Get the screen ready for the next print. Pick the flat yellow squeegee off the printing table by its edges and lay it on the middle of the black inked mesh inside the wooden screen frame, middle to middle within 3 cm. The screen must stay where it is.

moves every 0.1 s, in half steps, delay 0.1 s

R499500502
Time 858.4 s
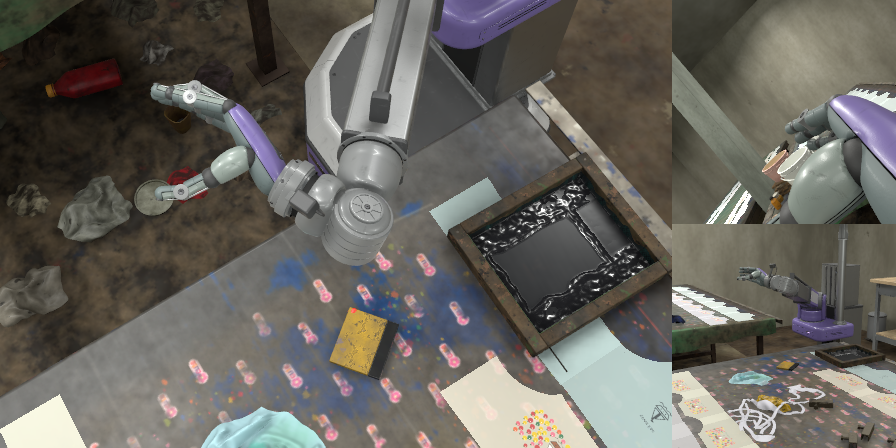C566 R450700363400501491491474596093t515490622i521603619m504605623r487605619l472601598e506717366

hold
Ri501500500r500493502l500498501
R501502503i502500500m501500500r500464501l501481507
Rm502500500r501442485l504457503
Rm502500500r503441464l509441481
Ri501500500r504464462l509453467
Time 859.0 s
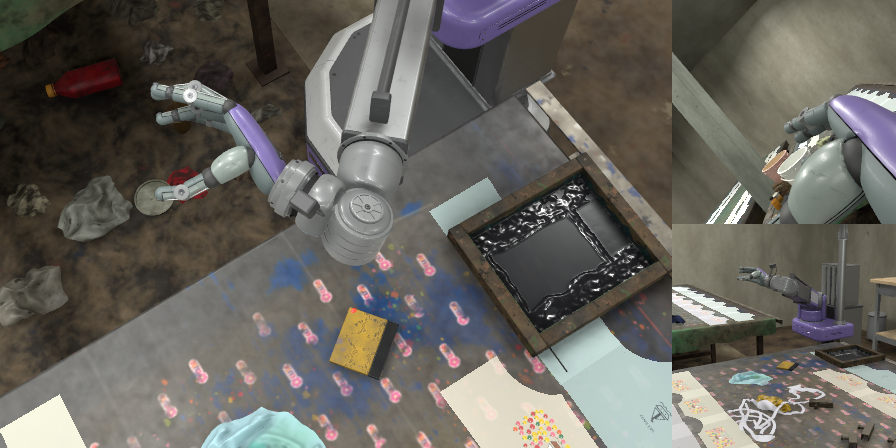C566 R450700363400501491491474596093t515490622i523603619m505605623r487556614l474569605e507717366

Rr503486473
Rr501498490l503494489
Rr500499495l501499498
R492500494502496501500r500499497l501499498
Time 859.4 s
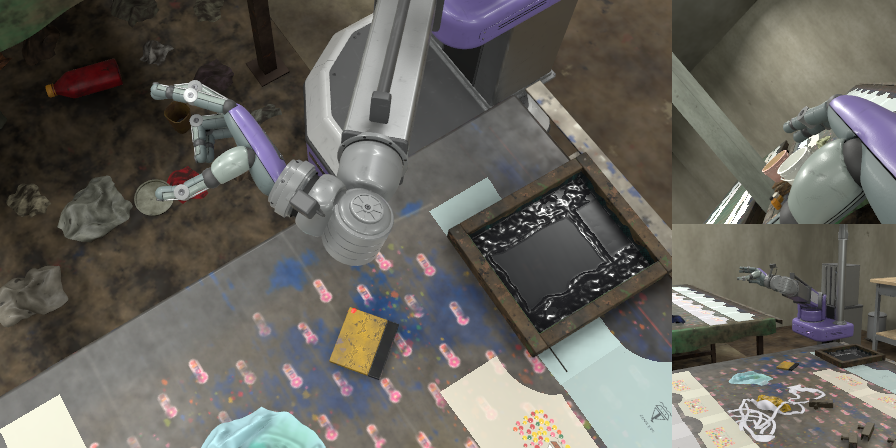C566 R450700363400501491491474596093t515490622i524603619m506605623r491533581l481533574e507717366

R481498485504488505500
R471496471508478510500
R466496461511470512500l501500499
R464496452513466513500
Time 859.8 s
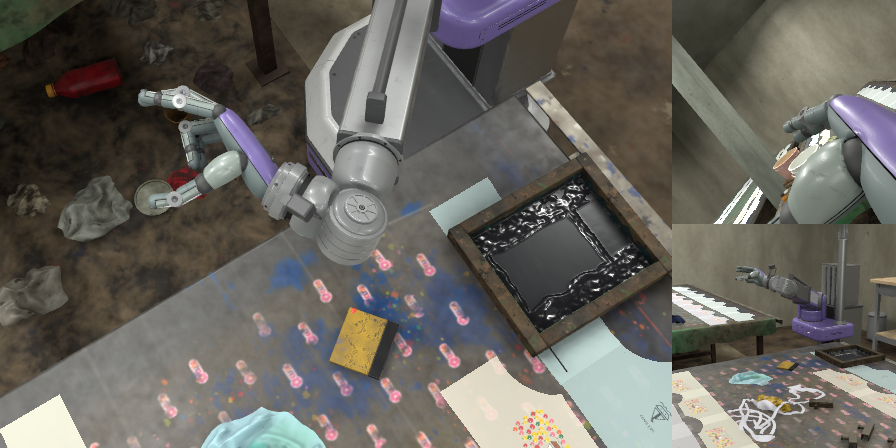C566 R446699358402497480482470594093t515490622i524603619m506605623r491532578l481532572e504720367

R467498449513464513500
R472500448513462513500l501501499
R477504448514462512500
R481508449517462511500
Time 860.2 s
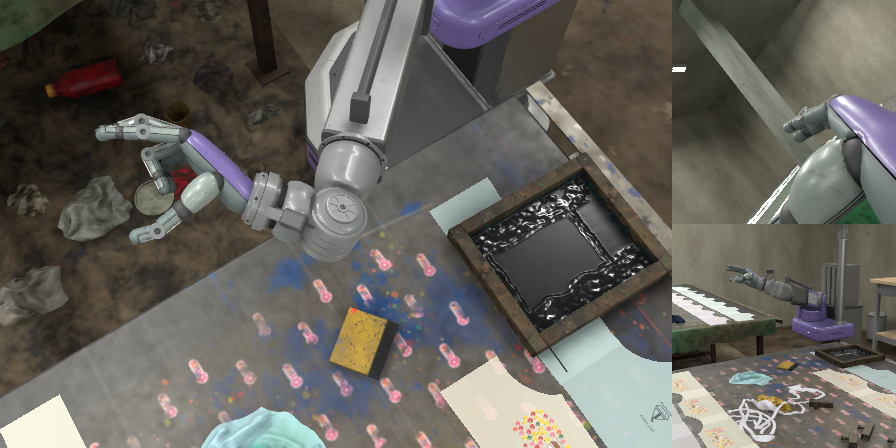C566 R440699346410492457464459584093t515490622i524603619m506605623r491532578l482532571e499724370

R485512447517462511500
R491516448516462508500
R494518448516462508500
R499522451516462508500
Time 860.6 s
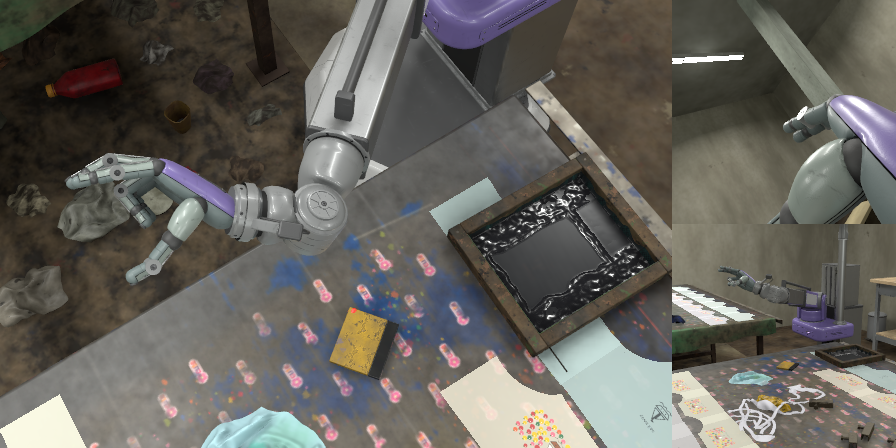C566 R437701335424493435448448567093t515490622i524603619m506605623r491532578l482533570e494728374

R502528453517462507500
R507532457518462505500
R510534459518464505500
R515538459519464503500
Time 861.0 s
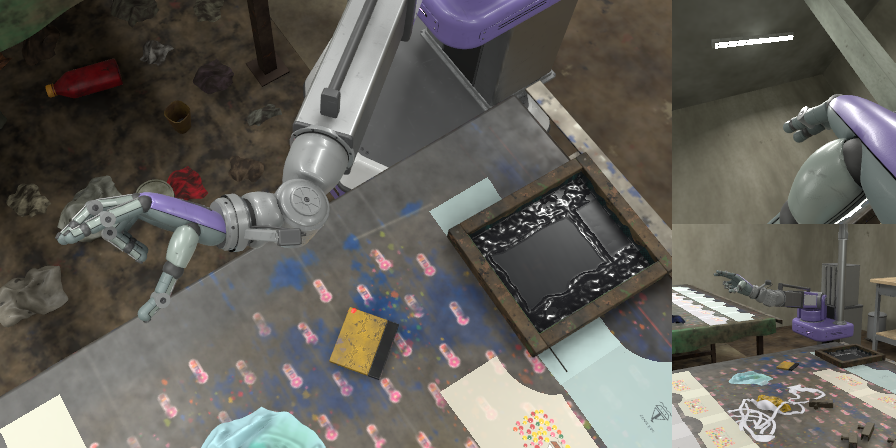C566 R439707324443498418436438545093t515490622i524603619m506605623r491532578l482533570e490733378

R517542463519464503500
R521546468521462502500
R523550472522464500500
R528554476522464500500
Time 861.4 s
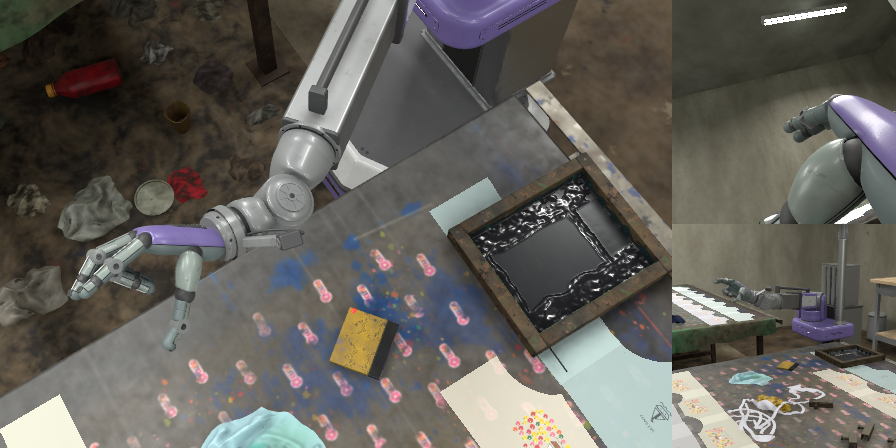C566 R443715316465510407429432520093t515490622i524603619m506605623r491532578l482533570e486737382

R528558480522464500500
R529560486523464498500
R531562489523464498500
R534564496524466497500
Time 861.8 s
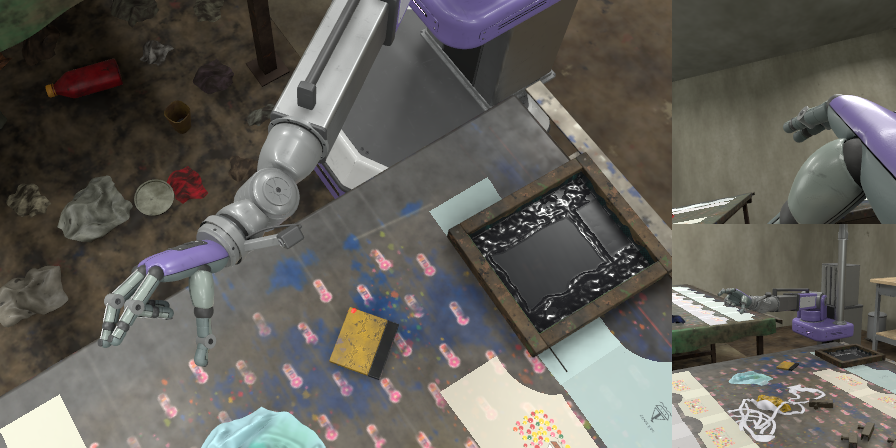C566 R450727312488524404427432492093t515490622i524603619m506605623r491532578l482533570e482741387

R535566502524466497500
R536566507525466495500
R536570512525466495500
R534572518525468495500
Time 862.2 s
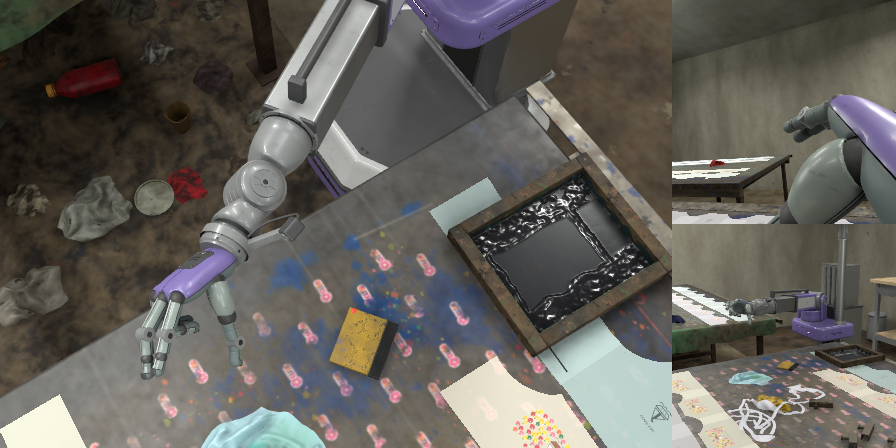C566 R458741312511540409431437465093t515490622i524603619m506605623r491532578l482533570e478745392

R535572523526468493500
R536570529526470493500
R537570534527470492500
R537568539527470492500
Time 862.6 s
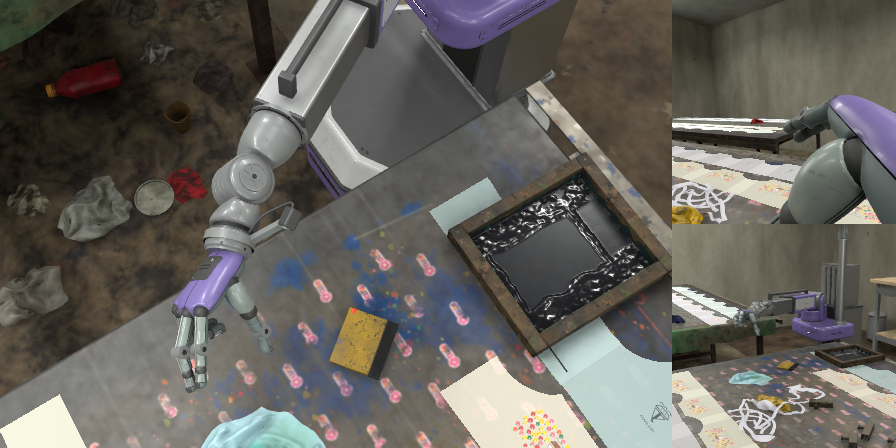C566 R466756317531554422438449440093t515490622i524603619m506605623r491532578l482533570e475749396

R536566543529470493500
R537564549529470493500
R537564553528470490500
R533562558528472490500
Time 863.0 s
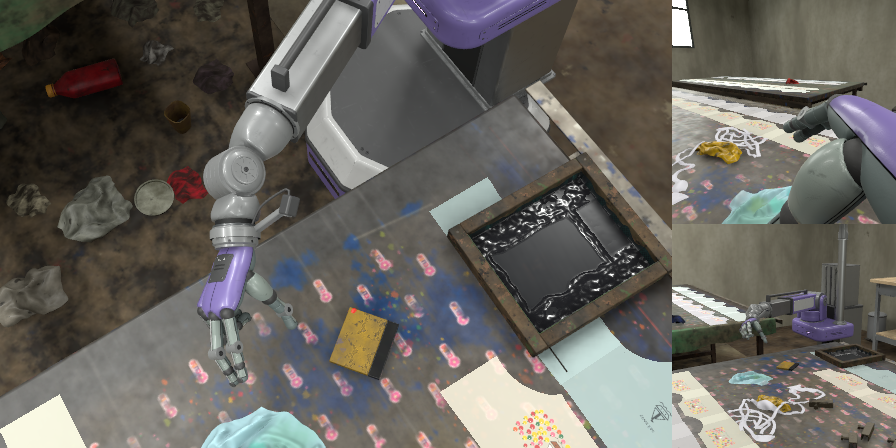C566 R474770326549565441450465421093t515490622i524603619m506605623r491532578l482533570e472752401

R533558563528472490500
R532552564527474492500
R526544558524476492500
R519534547520482492500
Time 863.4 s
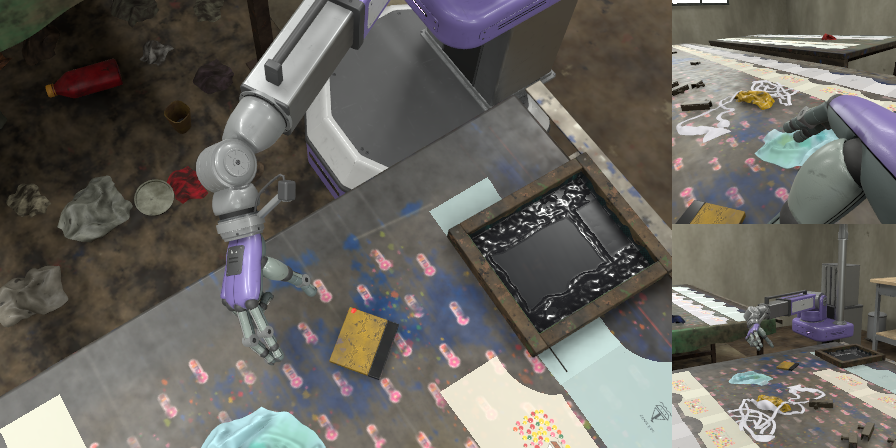C566 R482781339562570464464484408093t515490622i524603619m506605623r491532578l482533570e470755406

R513524535514486493500
R509514523509492497500
hold
hold
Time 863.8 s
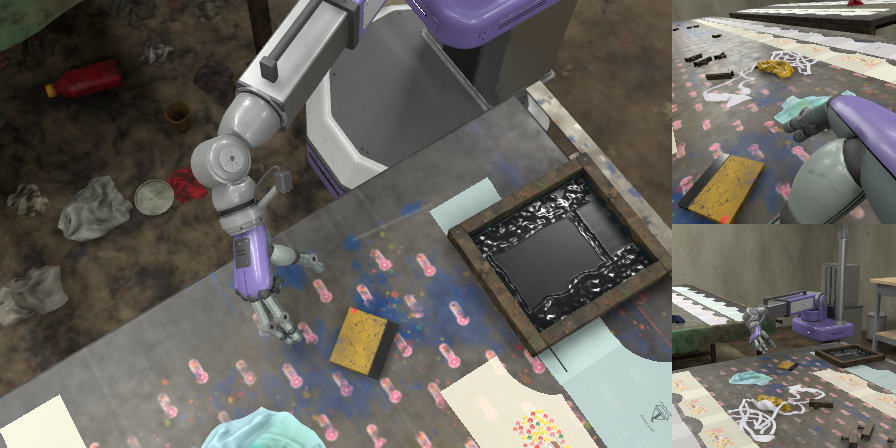C566 R484785346567570475471494404093t515490622i524603619m506605623r491532578l482533570e469756407

hold
R518510491
R542520480500498500500
R565530467
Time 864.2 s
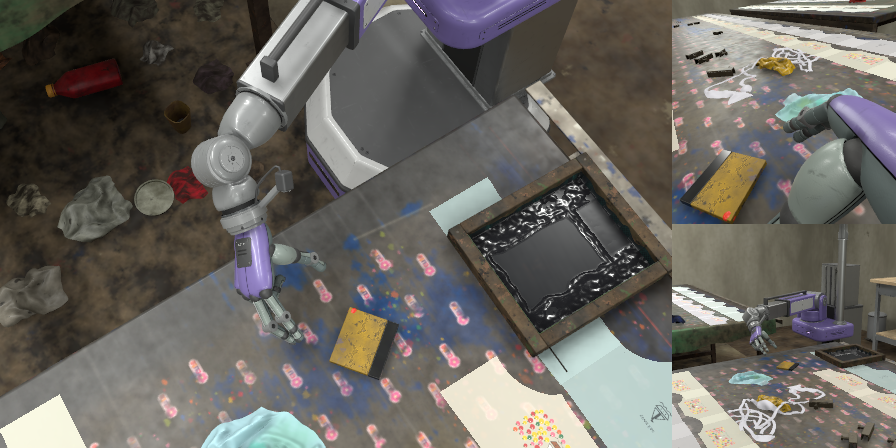C566 R487786345567570476471494404093t515490622i524603619m506605623r491532578l482533570e472757405

R576534462
R573542462498500499500
R562544469
R539540481
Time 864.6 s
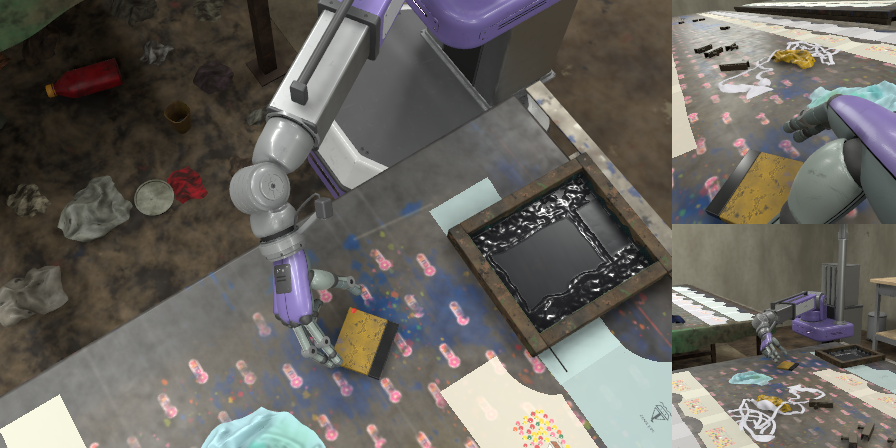C566 R501794337568570476472494404093t515490622i524603619m506605623r491532578l482533570e483764399

R521534490
R507524497
R503516499
hold
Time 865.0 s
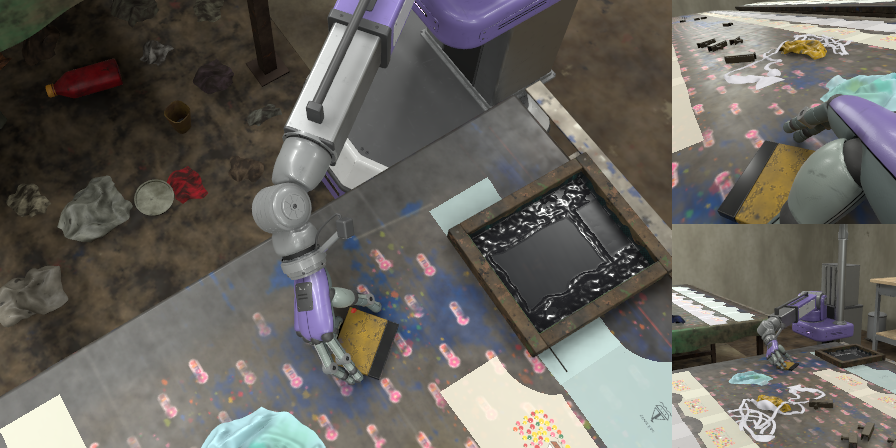C566 R505799335568569476472494404093t517490622i524603619m506605623r491532578l482533570e485768397

R502508501
Rt497501500
Rt496501500
hold
Rt497505500i500497501m499496500
Rt497508500i500494502m500493500
R502506501499500502500t497511500i500492502m500489500
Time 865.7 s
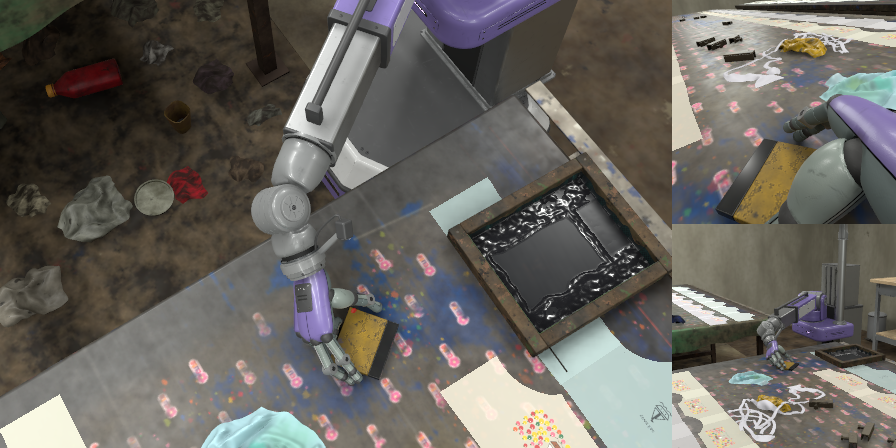C566 R505800335568569477472495404093t518491622i524602620m507605622r491532578l482533570e485768397

Rt497506500i500493502m499493501
Rt496506500i500498500m499493500
Rt496501500i500498500
Rt497513501i500493501m499492501r500499498l501500499
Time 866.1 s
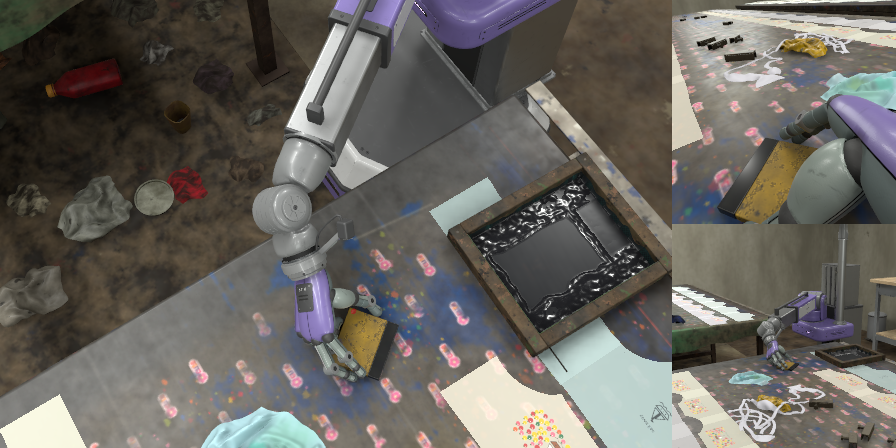C566 R505800335568570476473494404085t519497622i524595622m508600622r491532578l482533570e486768397

Rt497525500i499488502m499487501r500499496l501499496
Rt497517501i499491502m499491501r500499496l502499496
Rt496502500m499496501r500499496l502499496
R500498500t496500500i501500500m499497501r500499496l502499496
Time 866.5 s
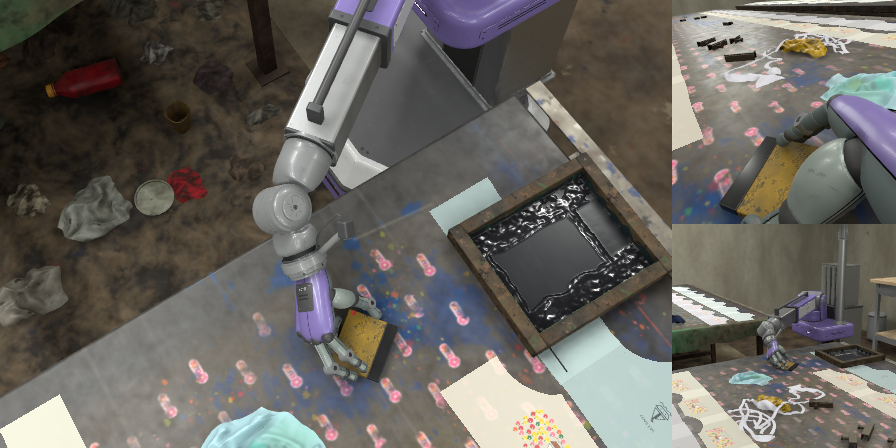C566 R505800335568570476472494404075t519501623i523584623m508599622r492531575l483531567e486768397

R500488500t496503500i501499500m499495501r500499496
R499470502t497508500i500497499m499492500r500499496l501500497
R499454502t501513500i499495500m500491500r500499496l501500497
R499454502t502510500i500498500m500492500r500499496l500500497
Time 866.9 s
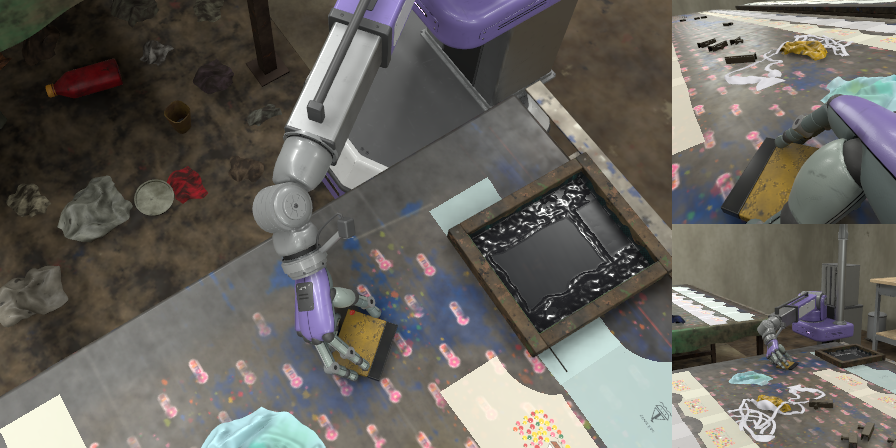C566 R505796335567570476472494404075t516500622i523581623m506599623r492529571l483531562e486764397

Rt501508500m500492500r500499496l500500497
R499494502t500505500i500501499m500493500
Rt499503500i500502499m500494500r500501498l501500501
Rt499502500i500503500r500501501l501500504
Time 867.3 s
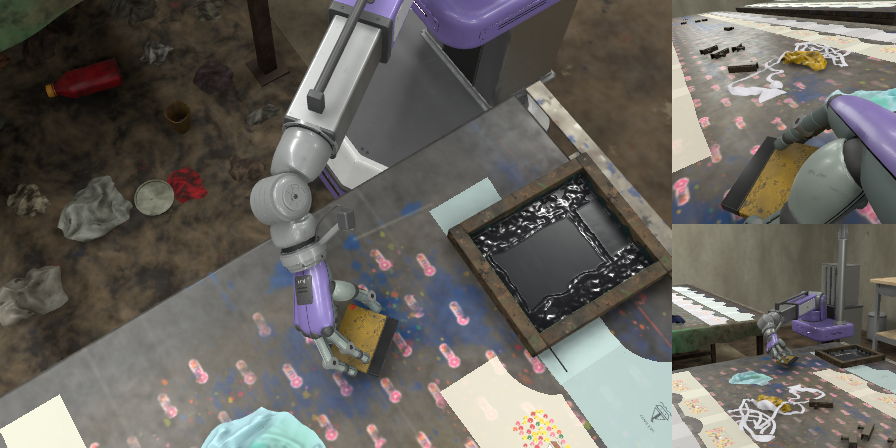C566 R505791335567570476472494404073t517501622i523580623m506600622r492528567l483531558e486761397

Rt499501500m500495501r499501503l500501505
Rr499501504l500501505
R510492507500498500500t499501500i500501500r499501503l500501505
R526476515500496500500m500496500r500501503l500501505
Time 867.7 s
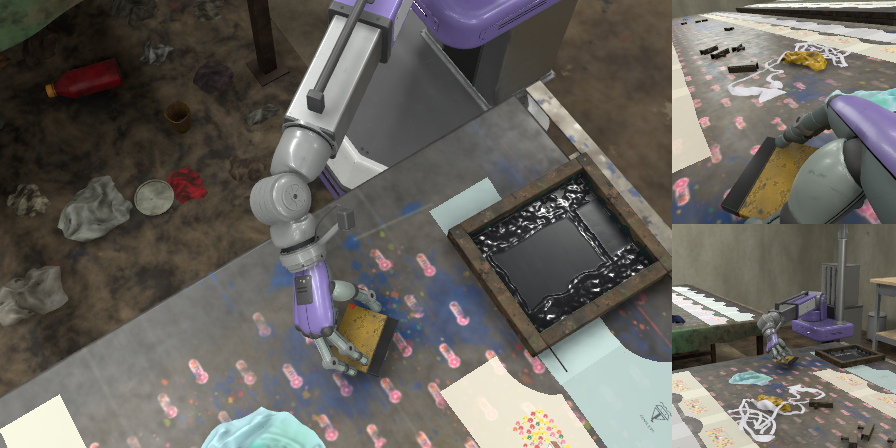C566 R505791335568570476473494404076t517500622i524583623m506599623r491530572l483531563e486760397

R552462527500494500500t499501500
R575456538500490500500r500500501l500500503
R594458546500488500500r500500501
R601466550500488500500l500500502
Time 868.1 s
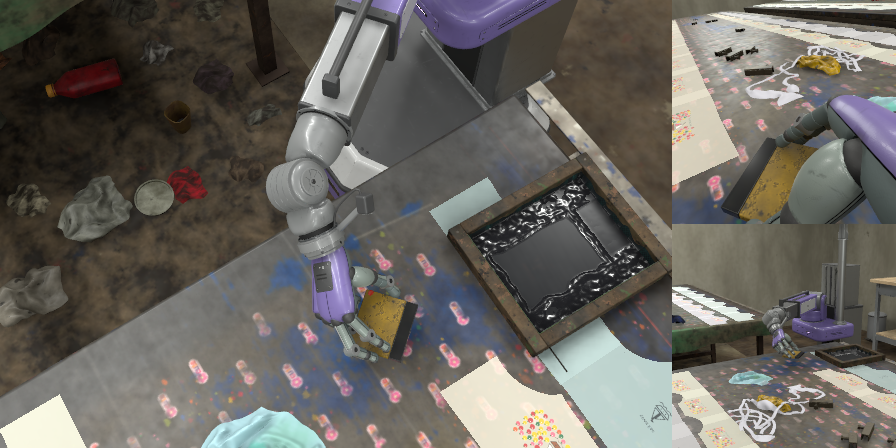C566 R517784340568570480477494403077t516499622i524584623m506599622r492531575l482531567e496753403

R605474551500486500500
R605480551500486500500l500501502
R605488551500486500500
R604496553500486500500r500500501
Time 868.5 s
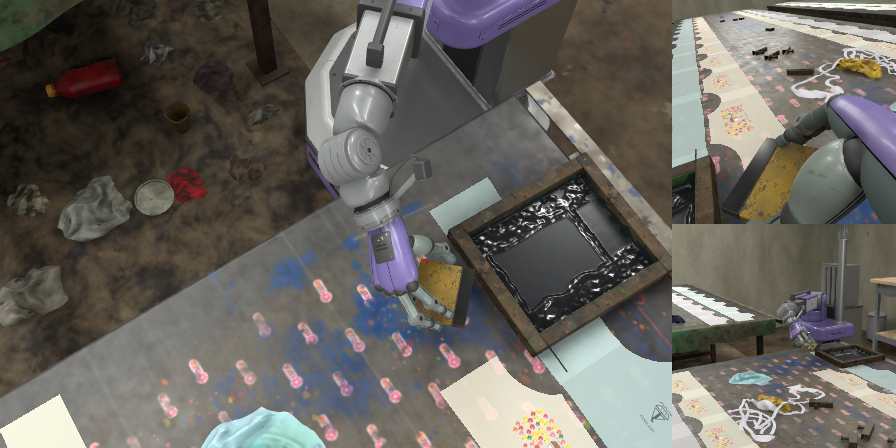C566 R538779350569571486486494401077t516499622i524584623m506599622r492531576l482532568e512750411

R604502553502486501500
R604508553502486501500
R605520551500486500500
R601534550500486500500
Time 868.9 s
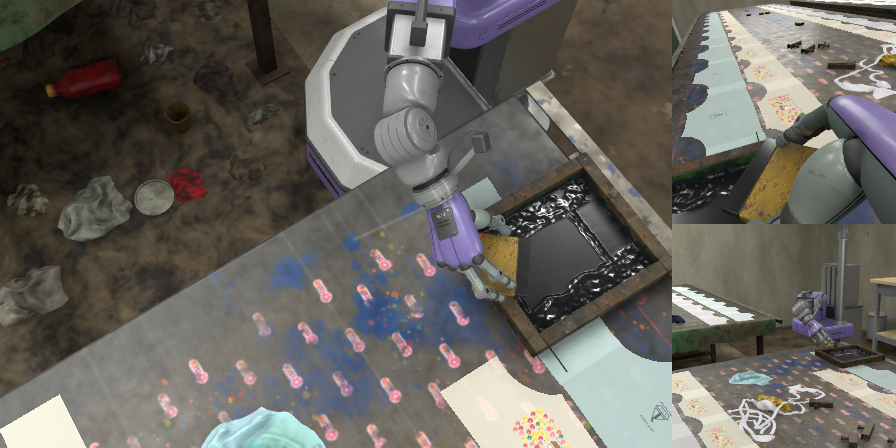C566 R560779361570572493495495400077t516499622i524584623m506599622r492531577l482532569e528751418

R588546544500488500500
R570556535501490498500
R550558526501494498500
R529554517
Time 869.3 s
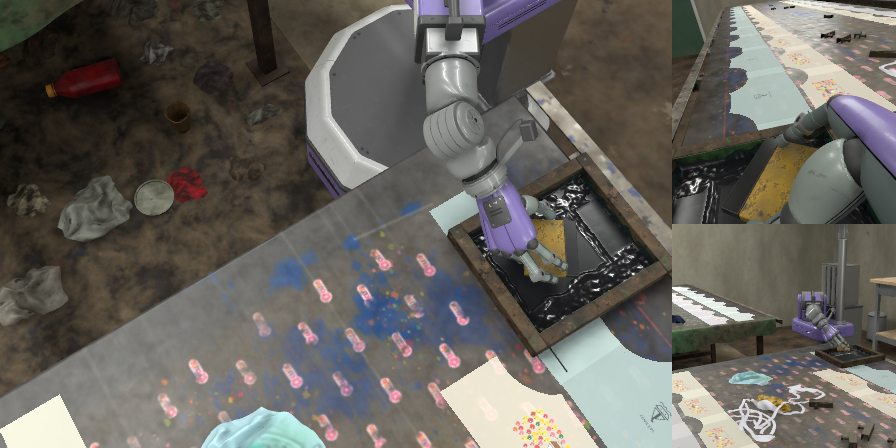C566 R577789369570571498503495400077t516499622i524584623m506599622r492531577l482532569e539759423

R515544510
R507534504
R503524502
R499516502
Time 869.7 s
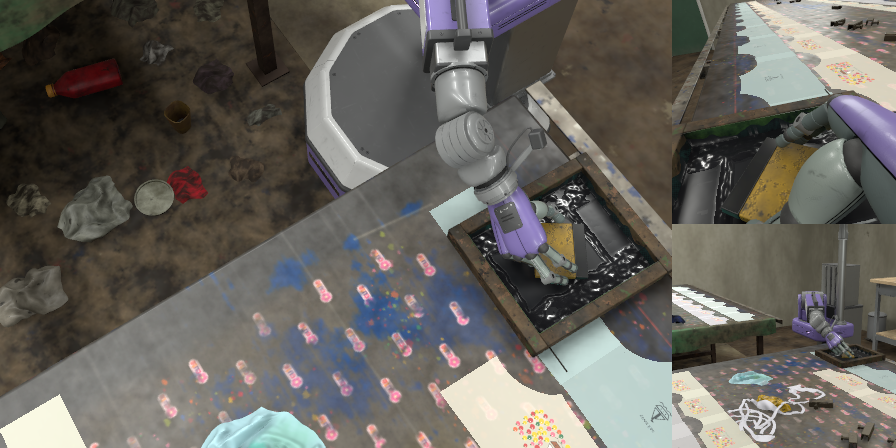C566 R580797371570571499503495400077t516499622i524584623m506599622r492531577l482532569e540765424

R499510502
hold
hold
hold
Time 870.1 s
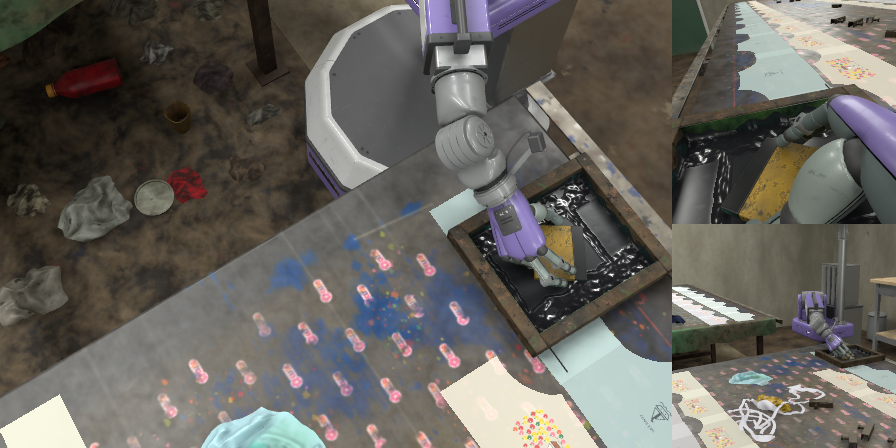C566 R580799371570571499503495400077t516499622i524584623m506599622r492531577l482532569e540766424

Rt500501500m500498500
Rt499500500m500499500
R500500500t500499500i500501500m500501500
hold
Rt500498500i500502500m500501500
R499500502i500502500m500502500
R499498502t500495500i500505499m500505500
R499496502t499493500i500512498m500505500l500500501
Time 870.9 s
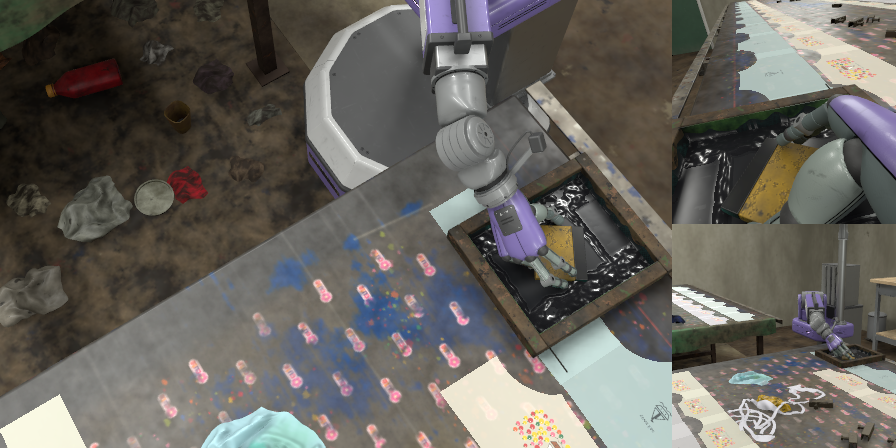C566 R580798371570571499503495400084t516496622i524587623m506602622r492531577l482532569e540765424

R499490502i500515497r500500501
R497480501i500512497
R493454500
R487428501
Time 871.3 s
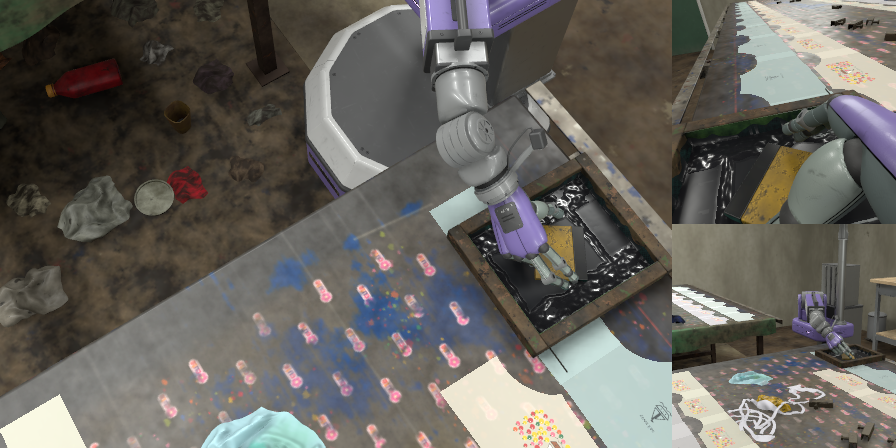C566 R580794371570571499503495400093t515490622i524602619m506605622r492531578l481532570e540762424

R472408503
R456400502
R438404502
R428414503m500500501
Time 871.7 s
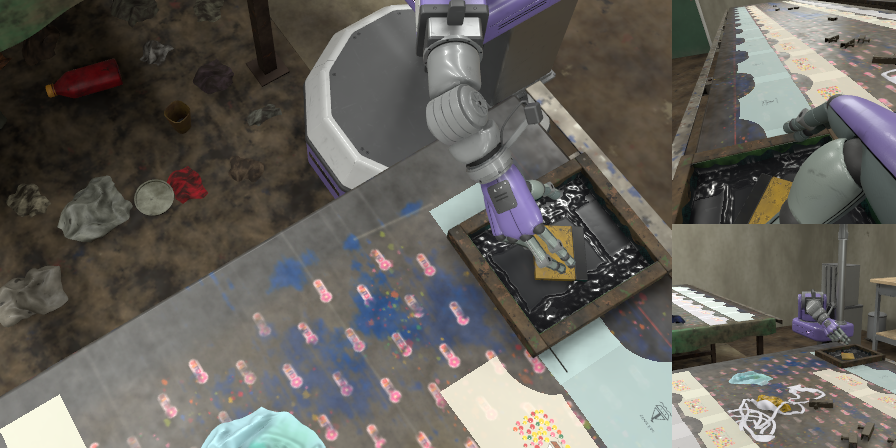C566 R572774371570572499503495400093t515490622i524603619m506605622r492531578l482532570e534746424

R430434501
R441454502
R466476501
hold
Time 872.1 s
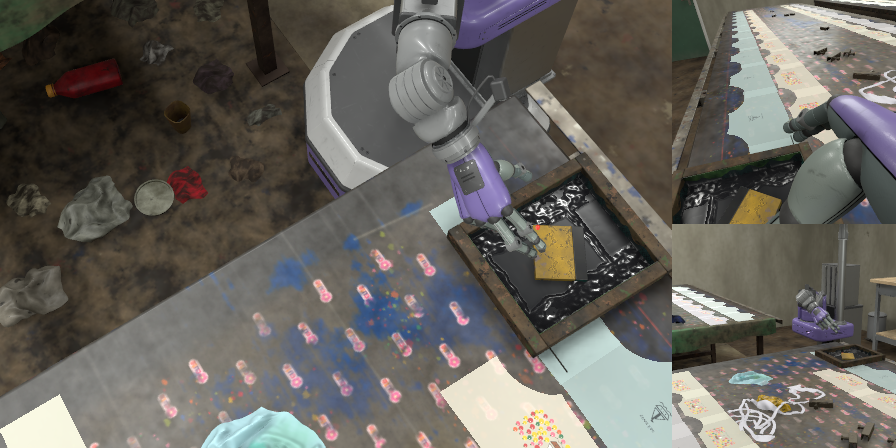C566 R560764371570571499503495400093t515490622i524603619m506606623r492531578l482532570e524738424

hold
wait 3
R499504502
hold
R499502502
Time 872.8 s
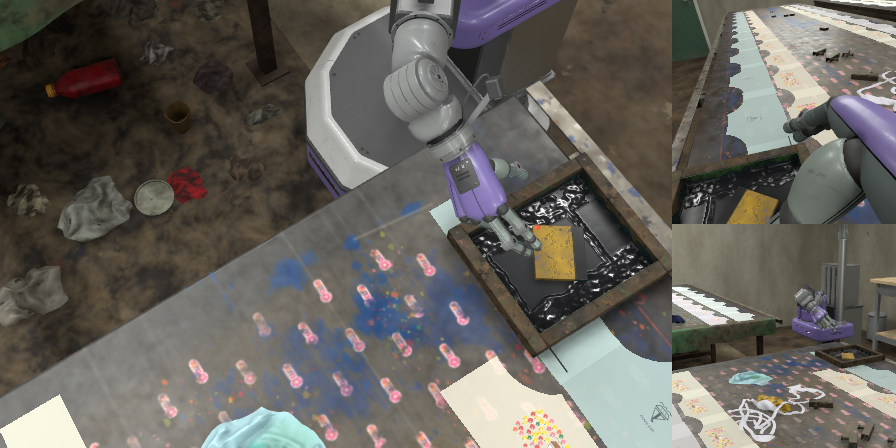C566 R560764371570571499503495400093t515490622i524603619m506606623r492531578l482532570e524738424

hold
hold
hold
hold
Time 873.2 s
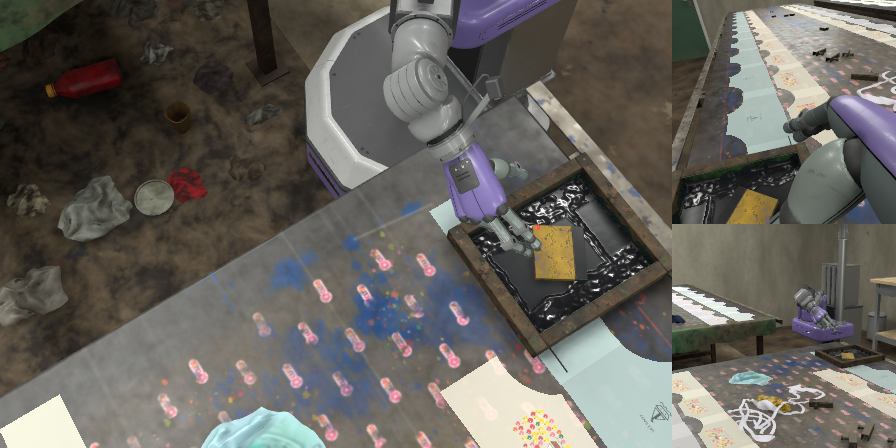C566 R560764371570571499503495400093t515490622i524603619m506606623r492531578l482532570e524738424

hold
hold
hold
hold
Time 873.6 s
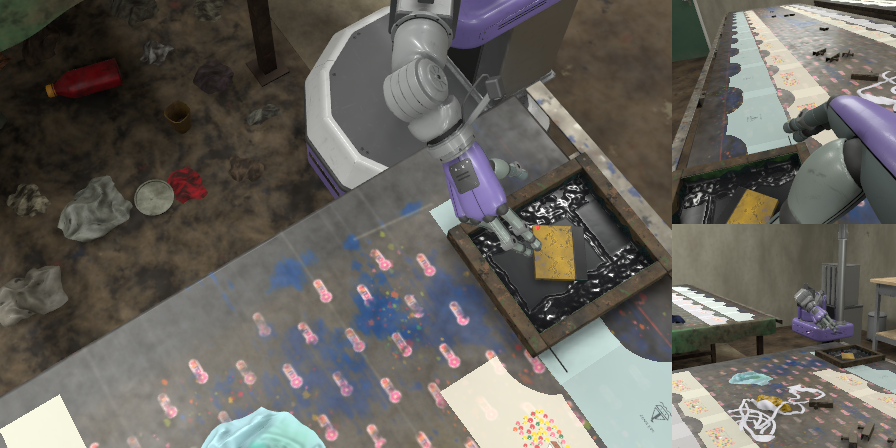C566 R560764371570571499503495400093t515490622i524603619m506606623r492531578l482532570e524738424

done
